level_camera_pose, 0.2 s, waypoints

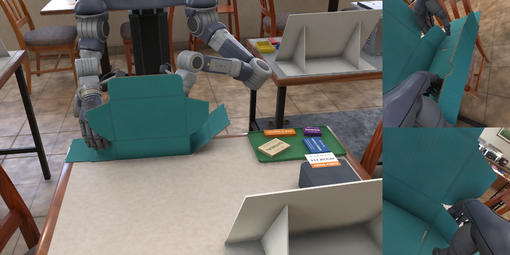R -283 618 1016, 19 97 -15, 8 -16 -98, 60, tips 15 9 124, 20 85 125, 4 84 125, -13 85 122, -28 87 109. L -95 653 1127, 4 100 4, 65 -6 76, 80, tips 16 3 124, 21 -94 125, 4 -91 125, -12 -89 122, -28 -90 109. Base. Camera 1428, -2 50 87, 100 4 0
R429655504519597485508484402060t500500500i500500500m500500500r500500500l500500500 L476663532504600504565494576080t500500500i500500500m500500500r500500500l500500500 B500500500

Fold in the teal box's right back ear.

R434655504510596475513474404059i501497500r500499500 L477666532507599508564490576080t500499500i500499500m500499501
